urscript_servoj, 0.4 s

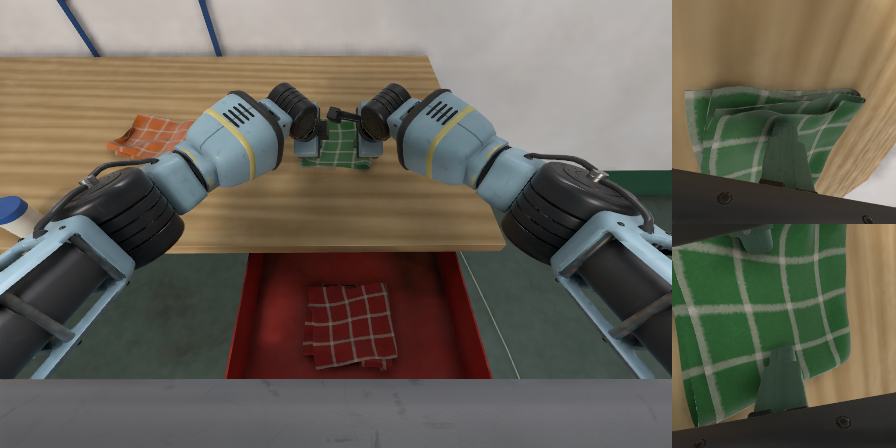R joints 101 7 -77 47 53 -52 -49, 763 -56 818, 58 17 -80, 81 2 59, 0. L joints 99 4 -72 45 48 -54 -50, 763 47 819, 57 -15 -80, 81 -1 58, 0. Torso joints 384. Base. Head 0 55. Camera 194 0 1275, 57 0 -82, 0 -100 0
servoj([1.7587, 0.1165, -1.3423, 0.8196, 0.9184, -0.9095, -0.8568]) # right
rq_move(255) # right
servoj([1.7313, 0.0714, -1.2539, 0.7838, 0.8375, -0.9499, -0.8651]) # left
rq_move(255) # left
set_torso([0.384])
set_base([0.000, 0.000, 0.0000])
set_head([-0.0004, 0.9600])

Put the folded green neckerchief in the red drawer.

servoj([1.7354, 0.2024, -1.3533, 1.0069, 0.8654, -0.9626, -0.7523]) # right
rq_move(254) # right
servoj([1.7003, 0.1411, -1.2668, 0.9631, 0.7877, -1.0122, -0.7626]) # left
rq_move(254) # left
set_base([0.000, 0.000, 0.0001])
